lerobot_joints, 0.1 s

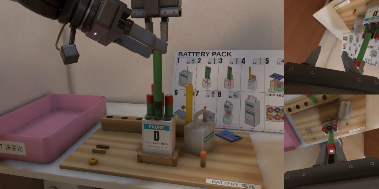R joints 104 37 -119 125 -67 -2 8, 428 -256 1116, 0 0 -100, -24 -97 0, 21. L joints 72 -10 -112 115 -10 -59 -72, 291 -249 1130, 28 -82 -50, 87 43 -22, 60. Torso joints 945. Camera -197 -267 1178, 96 8 -27, 7 -100 -4
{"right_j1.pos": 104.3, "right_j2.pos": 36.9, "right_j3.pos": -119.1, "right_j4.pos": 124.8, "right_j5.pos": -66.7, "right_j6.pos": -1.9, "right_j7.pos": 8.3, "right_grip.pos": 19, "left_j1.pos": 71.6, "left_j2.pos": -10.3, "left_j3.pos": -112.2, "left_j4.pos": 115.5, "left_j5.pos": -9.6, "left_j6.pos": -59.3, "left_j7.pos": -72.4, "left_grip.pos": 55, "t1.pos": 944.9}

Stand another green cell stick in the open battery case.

{"right_j1.pos": 101.1, "right_j2.pos": 36.4, "right_j3.pos": -119.8, "right_j4.pos": 123.2, "right_j5.pos": -65.6, "right_j6.pos": -4.6, "right_j7.pos": 7.1, "right_grip.pos": 0, "left_j1.pos": 71.6, "left_j2.pos": -10.4, "left_j3.pos": -112.2, "left_j4.pos": 115.5, "left_j5.pos": -9.6, "left_j6.pos": -59.4, "left_j7.pos": -72.4, "left_grip.pos": 55, "t1.pos": 944.9}
